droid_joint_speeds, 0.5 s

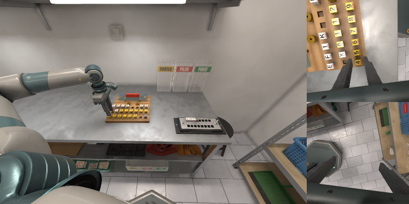R joints 31 106 -12 127 -67 97 -147, 337 -498 239, 0 0 -100, 0 -100 0, 128. L joints 107 84 -108 124 -89 88 -26, 428 471 76, 0 -1 -100, -91 -41 0, 33. Torso joints 616. Base. Head 24 41. Camera 129 35 550, 69 31 -66, 41 -91 0

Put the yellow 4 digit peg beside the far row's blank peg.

[0.00, 0.00, 0.00, 0.00, 0.00, 0.00, 0.00, 0.00, -0.01, 0.01, 0.00, 0.00, -0.01, 0.00, -0.01, 0.74, 0.000, 0.000, 0.000, 0.000, 0.00, 0.00]
